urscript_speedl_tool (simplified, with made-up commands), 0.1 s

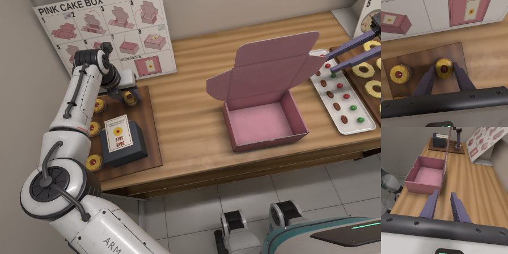R 388 464 398, -81 57 -13, -16 0 99, 35. L -271 582 382, -4 97 24, 99 0 17, 50. Base. Camera 627, -7 91 40, 100 8 0

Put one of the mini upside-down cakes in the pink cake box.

right: speedl(in_tool([0.000, 0.000, 0.000, 0.00, 0.00, 0.00]), a=5)
right: rq_move(184)
left: speedl(in_tool([0.053, 0.009, -0.223, 0.00, 0.00, 0.00]), a=5)
left: rq_move(157)
set_base([0.000, 0.000, 0.00])
